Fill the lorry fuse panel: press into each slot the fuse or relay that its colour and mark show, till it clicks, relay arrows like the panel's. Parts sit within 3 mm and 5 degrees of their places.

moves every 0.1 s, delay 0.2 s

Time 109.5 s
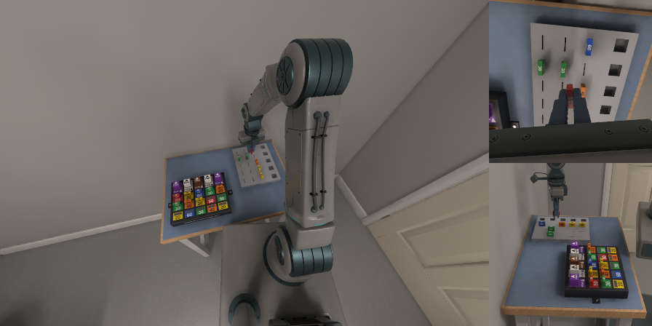C554 R502653376500600501586500551007e526531318

R459500449499466500500
R459500449500466500500
R459500449500467501500
R459500450499467501500
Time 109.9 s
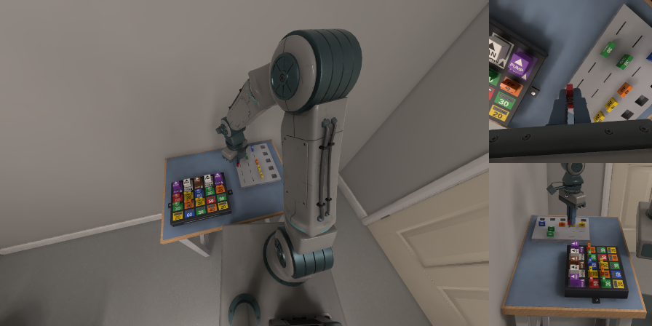C554 R485653354500600500551500586007e522527309

R460503450499466500500
R462508453500467500500
R472518465500471500500
R483526479499477500500
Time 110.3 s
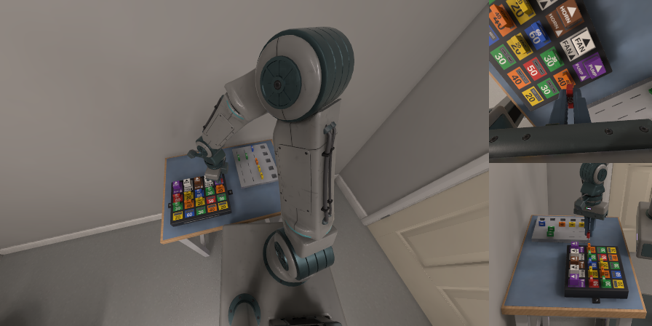C554 R469654332500600500503500600007e516526305

R493521492499486501500
R498511498
R501503500
hold
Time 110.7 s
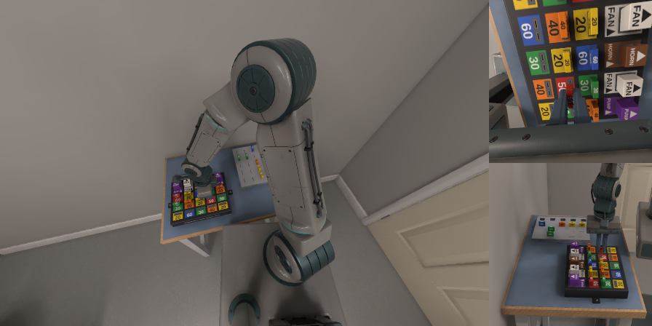C554 R462662324499600499475501597007e510530310

hold
hold
R500503500
R501507501
R501511500
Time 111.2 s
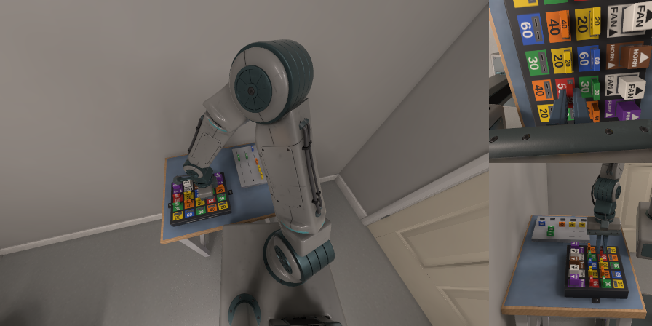C554 R462662324499600499475500597007e509530310

R501512500
R500514500
R500515500
R500513500
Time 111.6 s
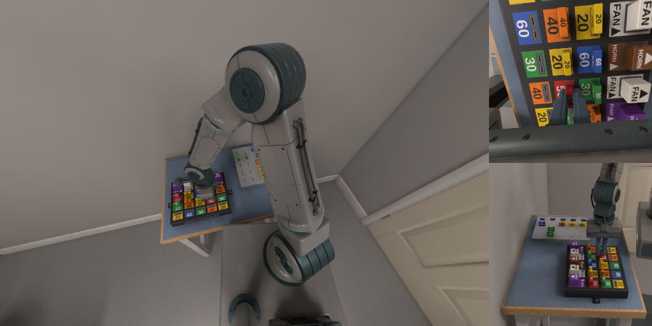C554 R462666324499600500475500597007e507532312

hold
hold
R500505500
R500500500
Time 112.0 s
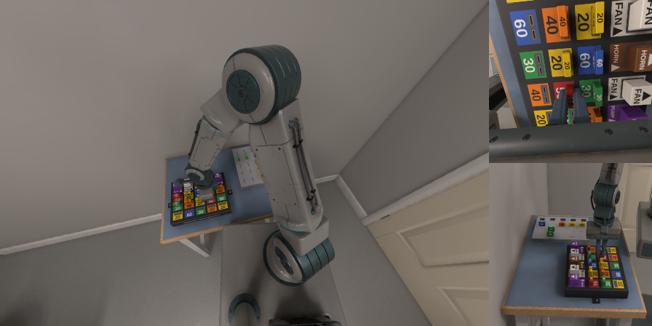C554 R462667325499600500475500597007e506533313

R500499500
hold
hold
R500498500500500500512
hold
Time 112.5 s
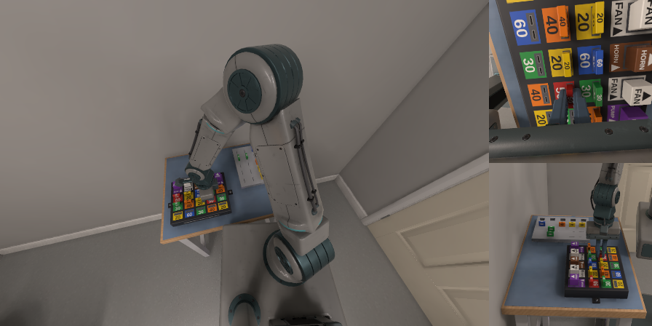C554 R463667324499600499475500597007e507532312

hold
hold
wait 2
R501486500
R502473503500502500500
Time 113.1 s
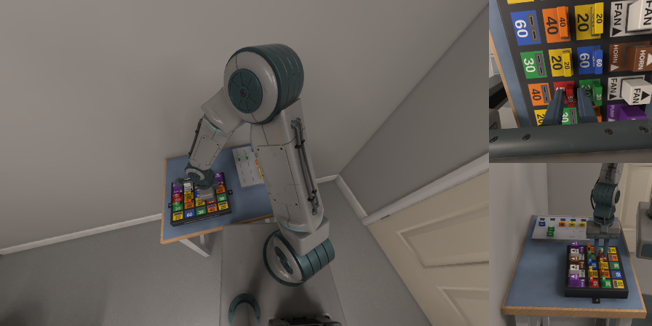C554 R463666324499600499475500597019e507532312

R510473518500509500500
R517483533500518499500
R521492543500526499500
R522497544500531500503
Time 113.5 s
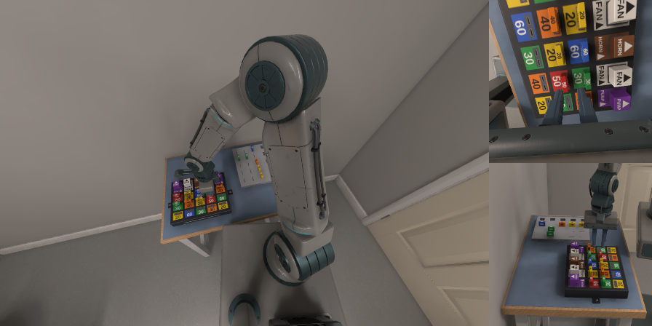C554 R466657331500600499488500599019e515528309

R523500544500533500500
R523500544500533500500
R522500544500533500500
R522500544501534500500
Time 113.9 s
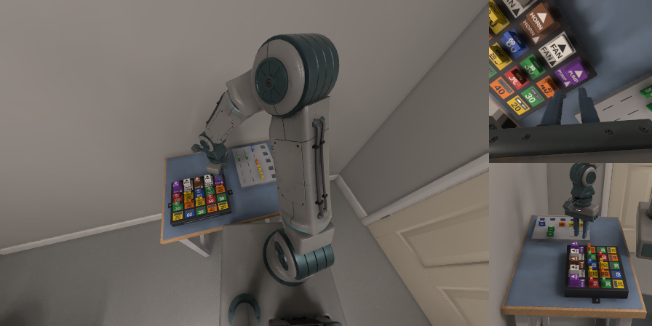C554 R475656350499600499534501594022e518530313

R522500544501534500500
R522501543500533500500
R522506543500533500500
R521512540500533499500
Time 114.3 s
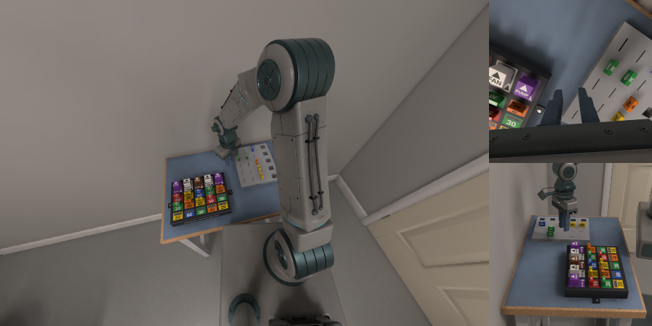C554 R484656369499600500575501566022e519533320

R514519529500529499500
R508523516501524500500
R503517507501514500500
hold
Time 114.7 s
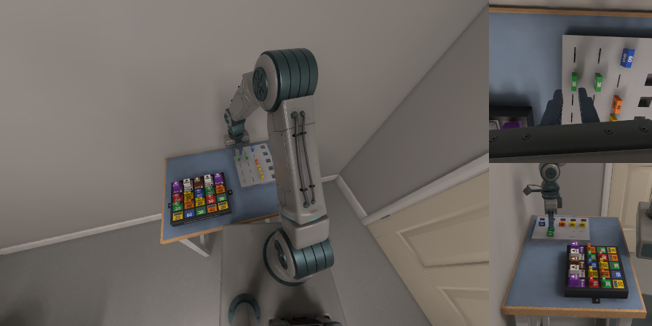C554 R490663382500600500596500528022e517540328

R500500500
hold
R500501500
R500508500
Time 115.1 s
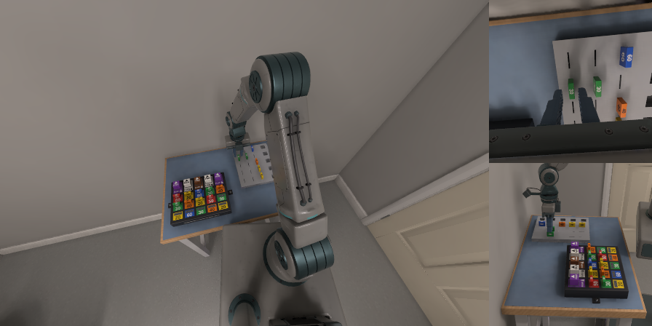C554 R490665382500600500597500524022e516541329

R501516500
R501516500
R500512500
R500505499
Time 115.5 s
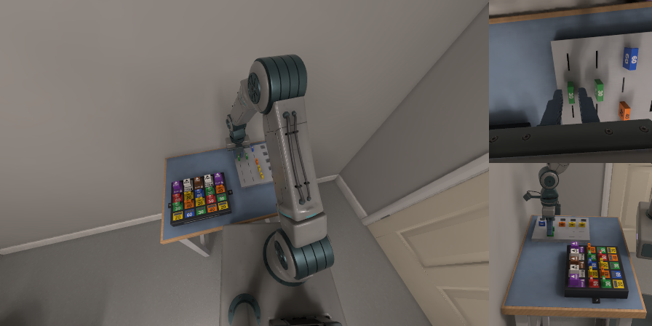C554 R491670382500600500597500524022e515543332

hold
hold
R500500500500500501477
hold
hold
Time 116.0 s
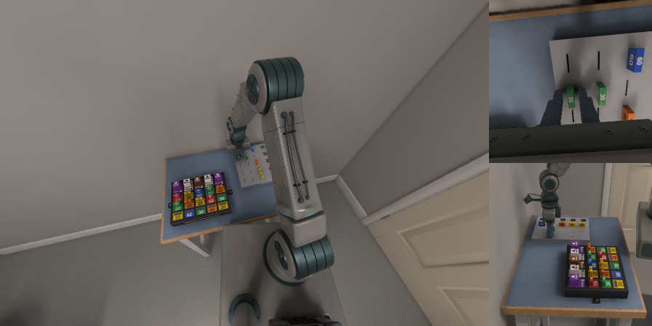C554 R491671382500600500597500524022e515544332

hold
hold
hold
R500486500
R500471499500499499500
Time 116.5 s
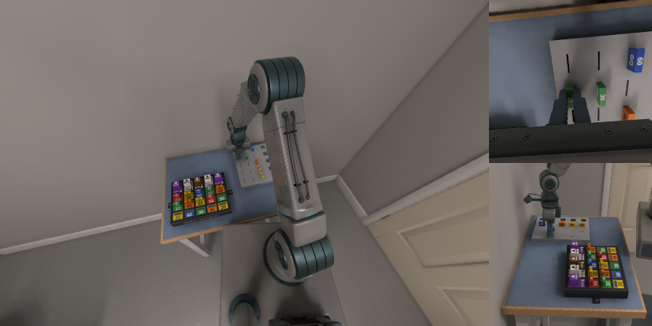C554 R491671382499600500597501524007e515544333

R498461492500492499500
R495462483500482500500
R491471471499474500500
R488482462499469500500
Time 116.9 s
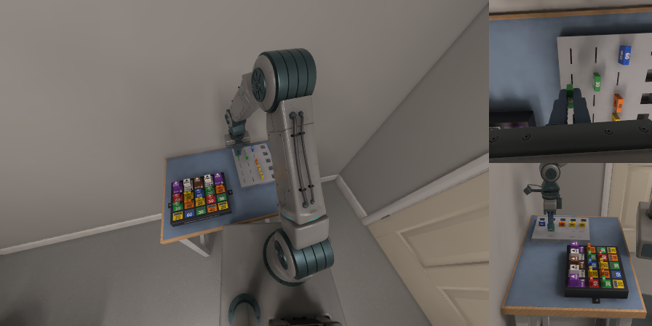C554 R490657379500600500593500536007e519536324

R486492456500467500500
R485498455500466500500
R485500454500466500500
R485500455499467500500
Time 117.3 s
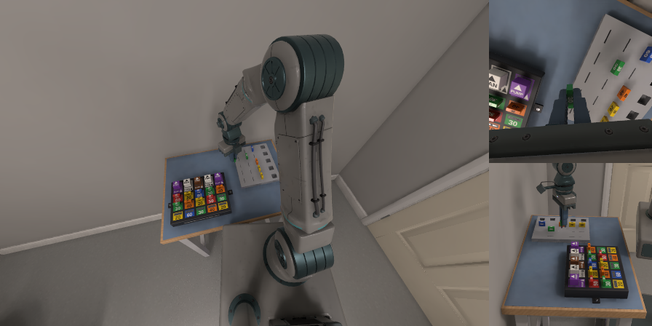C554 R484653361500600500566500575007e521529314

R485500455499467500500
R485501455500466500500
R485504455500466500500
R486508457500468500500
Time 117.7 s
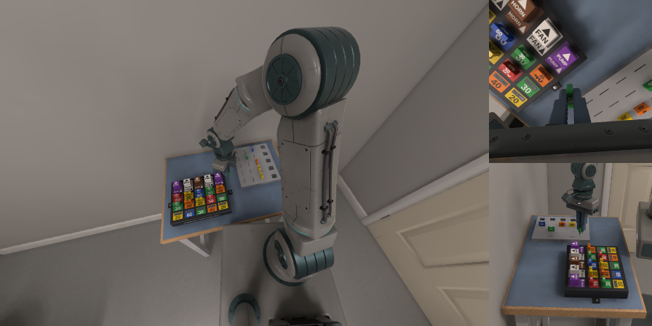C554 R478653342500600500522500598007e521526306

R489518468499471500500
R493525480499476501500
R497520491499486501500
R500511497
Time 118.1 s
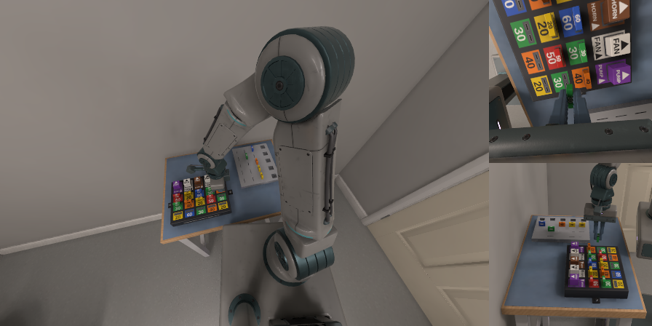C554 R474660328500600499479501598007e517527307

hold
hold
hold
hold
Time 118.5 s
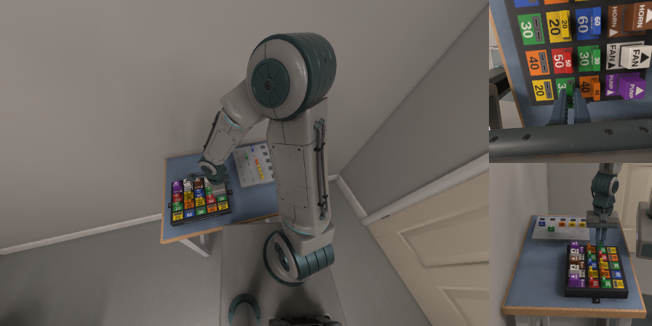C554 R474662327499600499475501597007e516528309

R500503501
R500507501
R500510500
R500512500
R500514500
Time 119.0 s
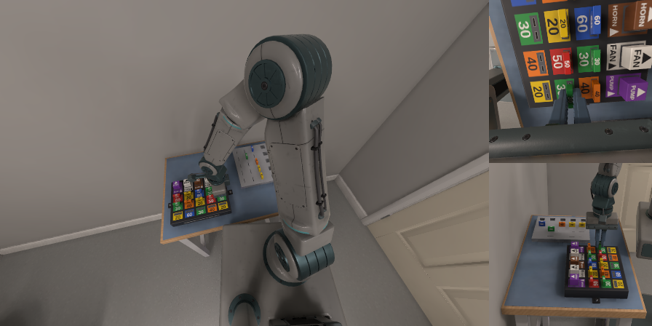C554 R474664327499600499475501597007e514529311

R500515500
R500513500
hold
hold
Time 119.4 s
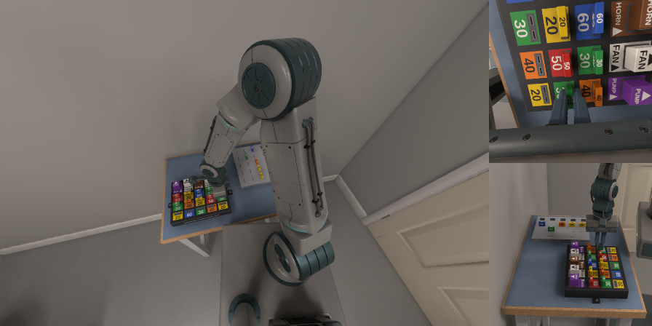C554 R473667328499600499475500597007e512530312

R500505500
R500500500
R500499500
hold
hold
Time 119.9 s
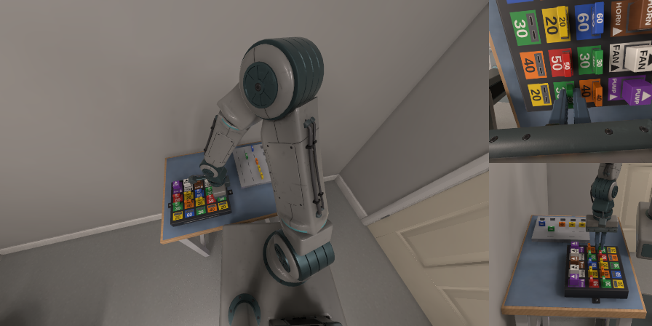C554 R474666327499600499475501597007e513530311

R500499500500500500512
hold
hold
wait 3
R500486500
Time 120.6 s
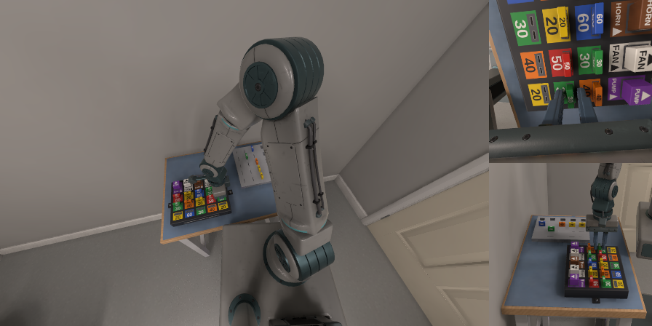C554 R474666327499600499475501597019e513530311

R503473501500501500500
R514474507501509500500
R526484515500518500500
R533492520499526500500
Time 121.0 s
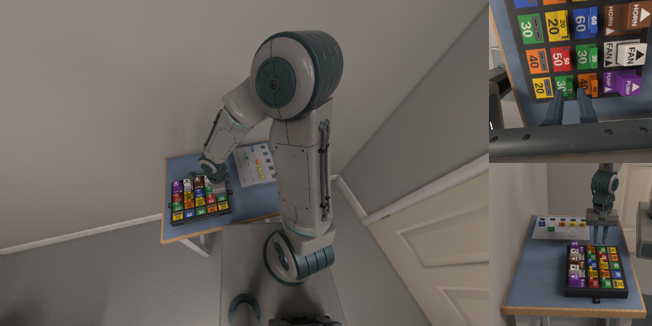C554 R476658329499600500480500598019e519526306

R536496521500531500503
R536499520500533499500
R536500520500533499500
R536500521500533500500
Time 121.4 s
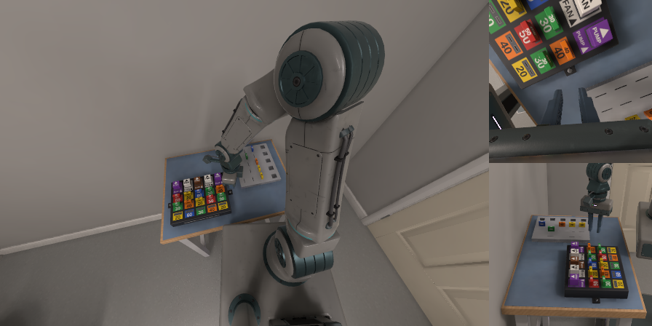C554 R490656337499600500523500597022e525524303

R536500521500534500500
R536500521500534500500
R536502521500533499500
R535506520500533499500
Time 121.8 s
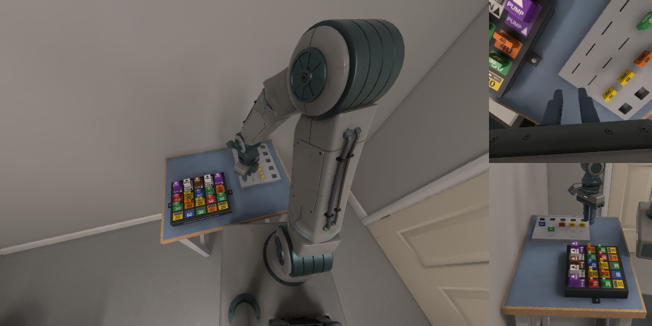C554 R505656346499600500567501575022e530524304

R532512518500532500500
R523520513500529500500
R514523508500524500500
R505516504500514499500
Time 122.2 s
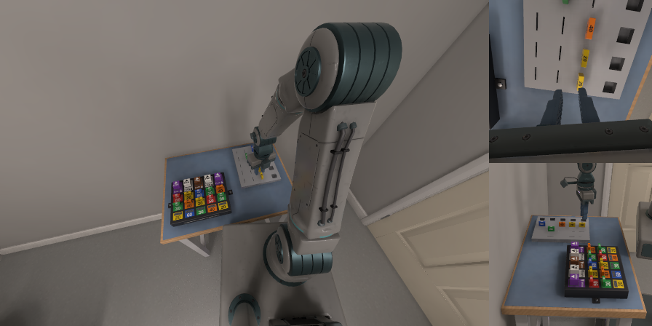C554 R518661354499600499593501536022e531527311

hold
hold
R500499500
R500501500
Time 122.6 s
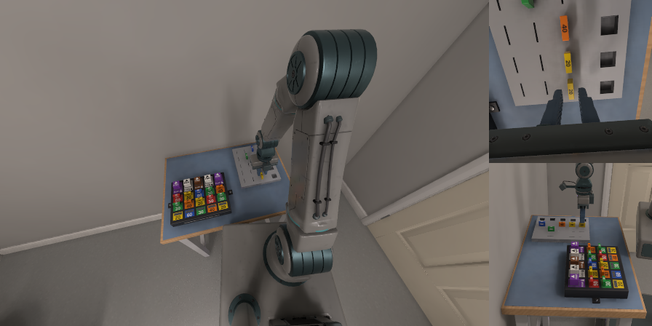C554 R520665355500600499597500524022e530529315

R500509500
R500516500
R500516500
R500511500
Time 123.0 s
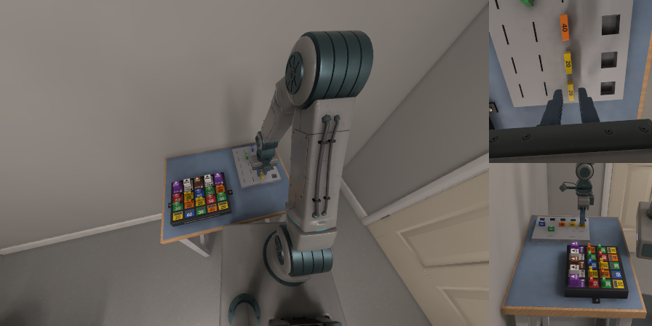C554 R520668355500600499597500525022e530531318

R500506500
hold
hold
R500499500501500500477
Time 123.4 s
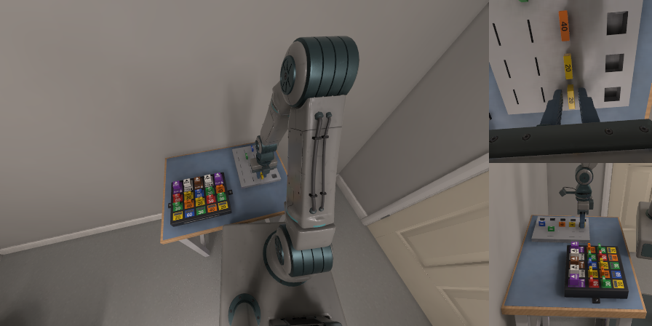C554 R520672355500600499597500525022e529532321

hold
hold
hold
hold
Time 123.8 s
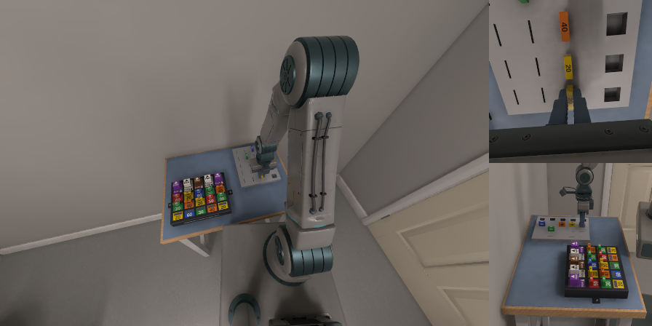C554 R520671355500600500597500525007e529532320

hold
R500485499
R499470498500499500500
R489459493500493500500
R476459487499487500500
R461471480499480500500
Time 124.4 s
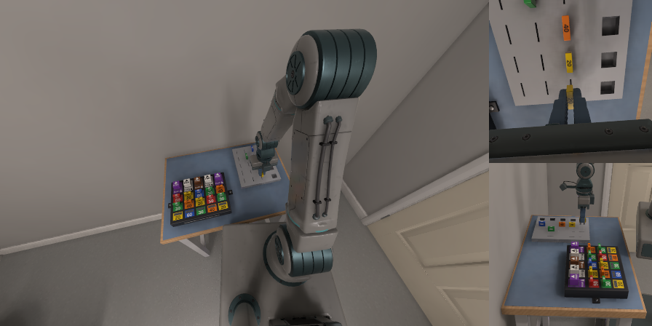C554 R518661354500600501596500528007e530526310

R451486474500476500500
R446496472500475500500
R445499471500475501500
R445500471499474501500
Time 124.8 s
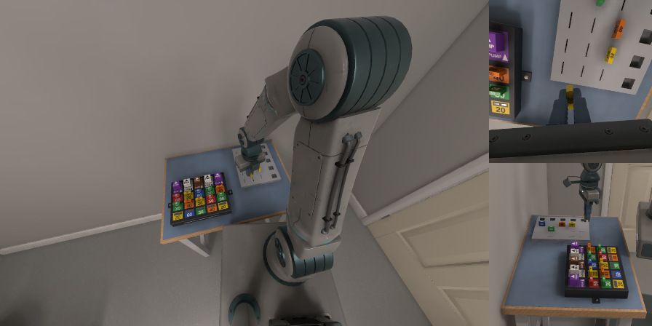C554 R499653344500600500582499558007e526522300

R445500471499474501500
R445500472500475500500
R445500471500475500500
R445500471500475501500
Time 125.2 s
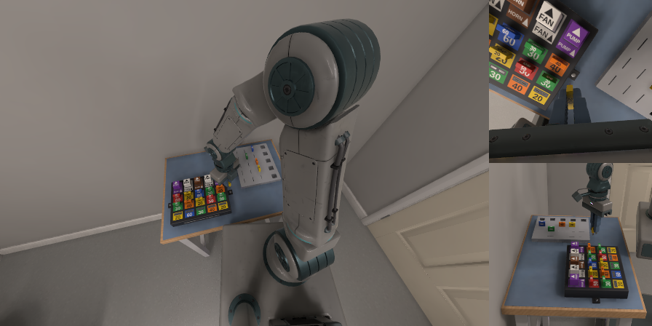C554 R476653331500600500555500584007e518523299

R445500471500475501500
R445500471500475501500
R446500471500475500500
R446503472500475500500
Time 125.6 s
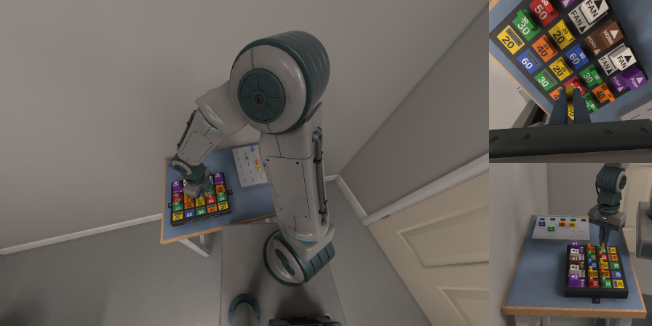C554 R453653318500600500520500598007e508527301

R449508473500475501500e468519513
R463518480499478501500e471520515
R479525489499482501500e475519513
R492521496500489500500e484513508
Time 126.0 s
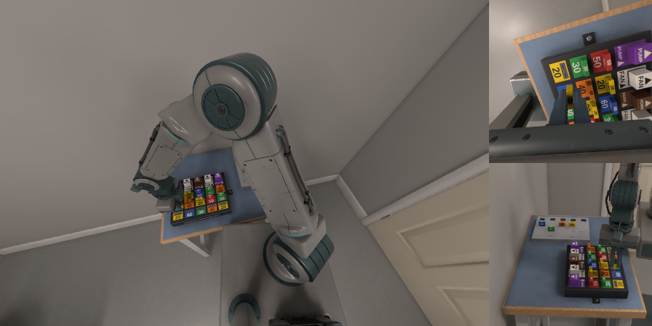C554 R433657307500600499484500599007e495535306

R498511499
hold
hold
R500500501
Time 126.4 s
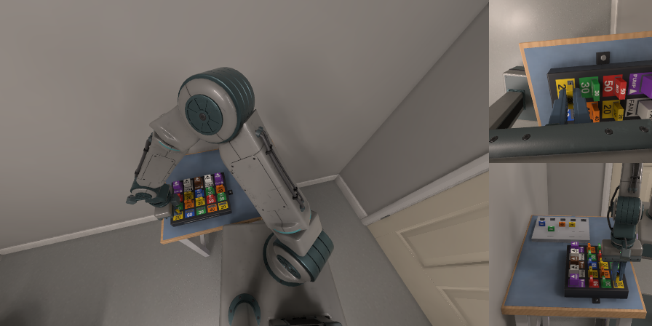C554 R431662306500600499475501597007e490538308

hold
hold
R501503500
R501507500
R500511500
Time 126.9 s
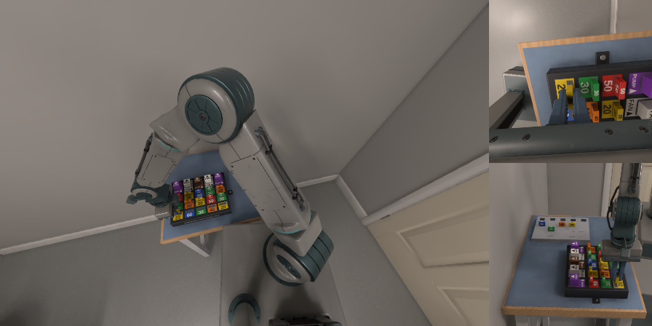C554 R431663306500600499475501597007e490539308

R500512500
R500513500
R500514500
R500512500
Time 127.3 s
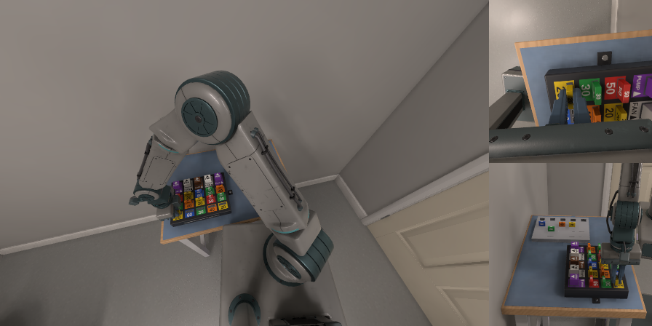C554 R430666306500600500475500597007e487540309

hold
hold
R500505500
R500500500
R500499500
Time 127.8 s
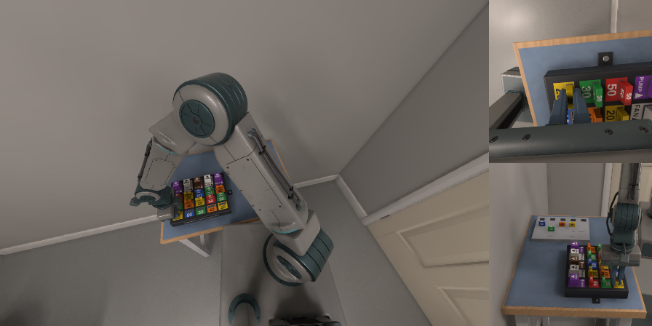C554 R430667306500600500475500597007e487541309

hold
hold
R500499500500500500512
hold
hold
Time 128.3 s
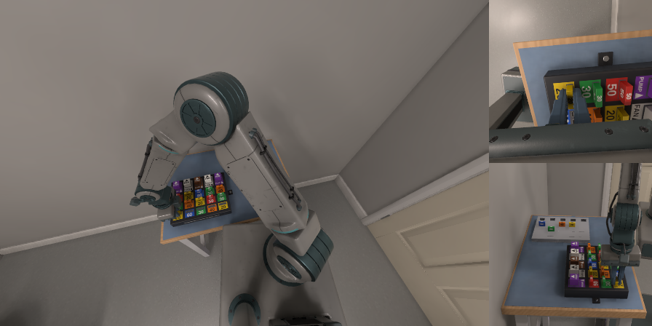C554 R431667306500600499475501597007e487540308

hold
hold
hold
R500485500
R503472503500501500500
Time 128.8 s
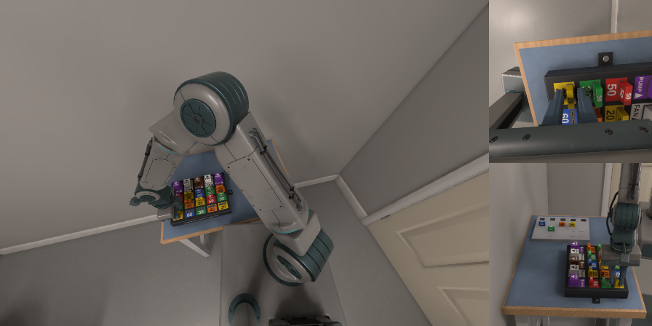C554 R431667306500600499475501597019e487540308

R517472518500506501500
R532483535500512500500
R540492545500518500500
R541497547500521500503
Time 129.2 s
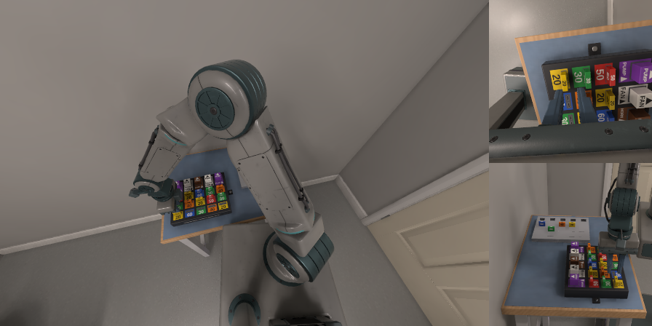C554 R437657314499600500484500599019e498534308

R541499548500522500500
R542500548500523499500
R542501547500523499500
R542500547500523500500
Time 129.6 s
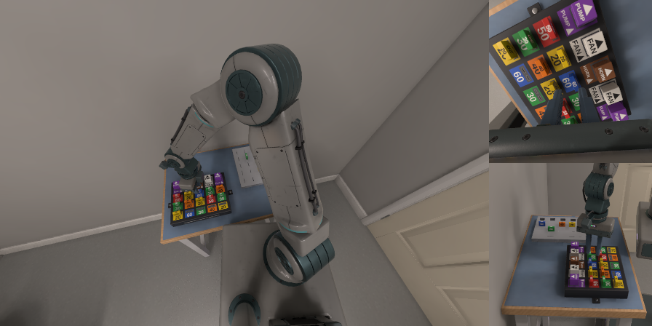C554 R454656334499600500516500599022e508531311

R542500548500523500500
R542500548500522500500
R541500547500522500500
R542500547500523499500
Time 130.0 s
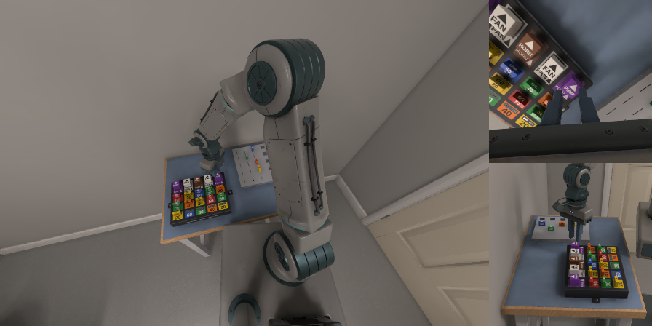C554 R471656354499600500548501588022e516532316

R542500547500523499500
R541500547500522500500
R541500547501522500500
R542501547501523500500
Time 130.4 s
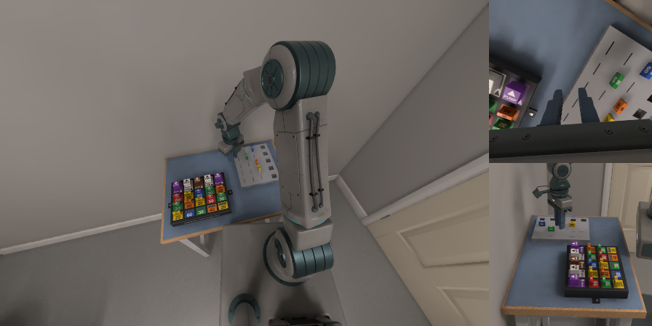C554 R489656375499600499574501567022e523535323

R540505546500523500500
R537511542500522500500
R525520529500520500500
R513524515500516499500
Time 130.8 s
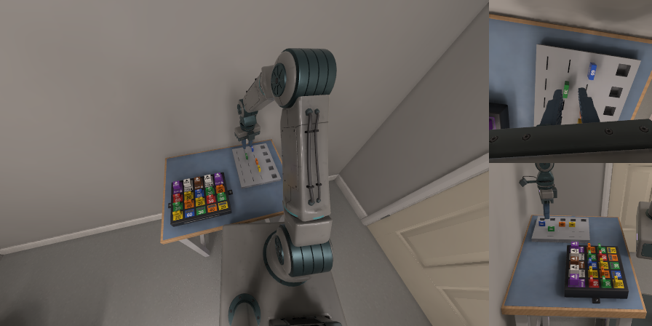C554 R505658394499600499592501539022e528541332

R505516506501509499500
R501506502501503500500
hold
hold
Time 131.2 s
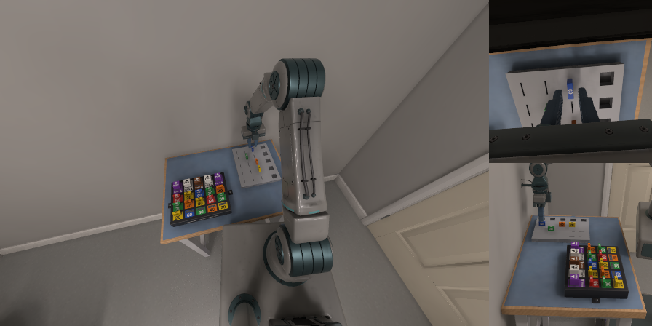C554 R509665399500600500597500524022e527546337

R499508499
R499516499
R499517500
R500512500
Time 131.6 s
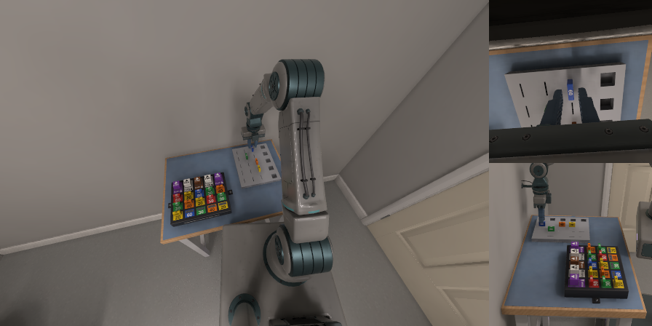C554 R508668398500600500597500525022e527548339

R500506500
hold
hold
R500499500500500500477
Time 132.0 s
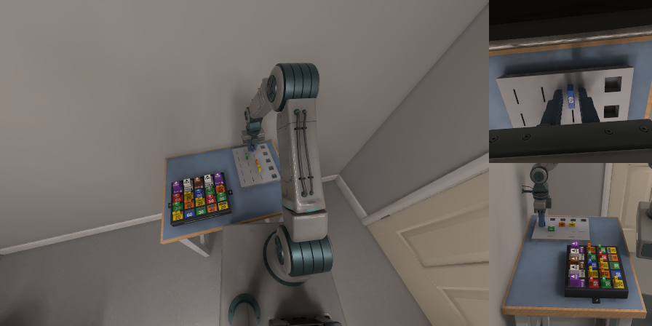C554 R508672399500600500597500525022e526550340

hold
hold
hold
hold
